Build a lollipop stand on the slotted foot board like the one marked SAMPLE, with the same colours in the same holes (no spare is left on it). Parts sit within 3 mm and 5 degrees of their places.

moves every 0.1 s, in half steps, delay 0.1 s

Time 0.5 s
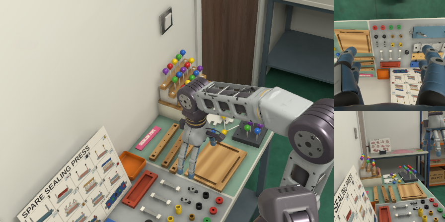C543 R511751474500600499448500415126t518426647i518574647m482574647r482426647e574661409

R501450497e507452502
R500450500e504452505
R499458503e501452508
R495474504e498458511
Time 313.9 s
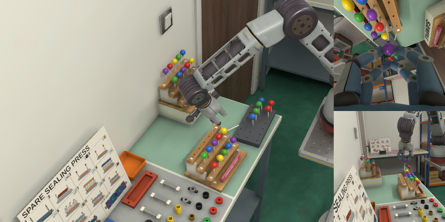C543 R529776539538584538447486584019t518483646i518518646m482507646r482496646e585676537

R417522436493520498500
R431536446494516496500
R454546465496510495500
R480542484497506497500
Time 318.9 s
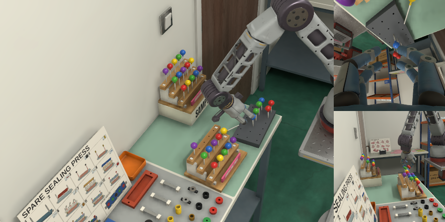C543 R566796567551578535452492587031t518476646i518524647m482524647r482476646e590670551

R589518573494510500500
R589516575492514501500
R587516574492516503500
R584516571494518502500
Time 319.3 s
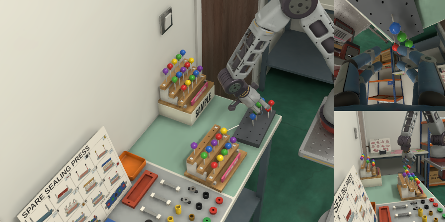C543 R584800582554580527459497591031t518476646i518524647m482524647r482476646e596666562

R574516561495518504500
R548526541497512503500
R524530519499506503500
R504524507
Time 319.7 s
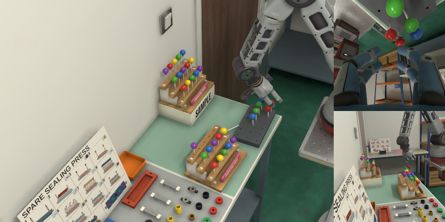C543 R596804592554582519468499595031t518476646i518524647m482524647r482476646e598666571

R503510501
R500502500500500500500
hold
hold
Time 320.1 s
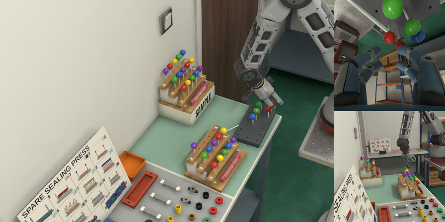C543 R597806592555582518469500595031t518476646i518524647m482524647r482476646e597667572

R491512499
R487522498
R487530498
R496526499
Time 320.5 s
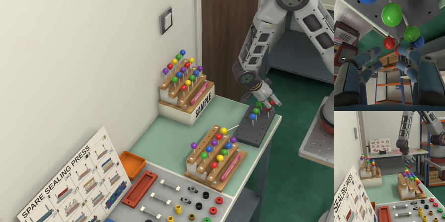C543 R595810592555582518469499595031t518476646i518524647m482524647r482476646e593670572

hold
R500506500
hold
Rt500503500i500496500m500496500r500503500
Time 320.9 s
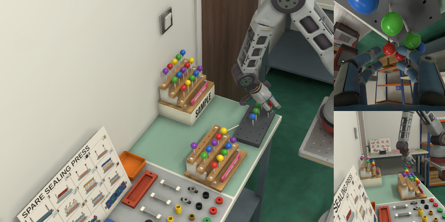C543 R595812592555582518469499595031t518476646i518524647m482524647r482476646e591671573

Rt500504500i500495500m500495500r500504500
Rt500504500i500495500m500495500
Rt500504500i500494500m500495500r500504500
Rt500505500i500494500m500495500r500504500
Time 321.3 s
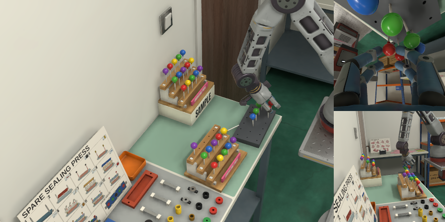C543 R595812592555582518469499595023t518480647i518519647m482518647r482480646e591671573

Rt500499500i500499500m500495500r500504501
Ri500500499m500495500r500504500
Rm500495500r500505500
Rm500495500r500505500
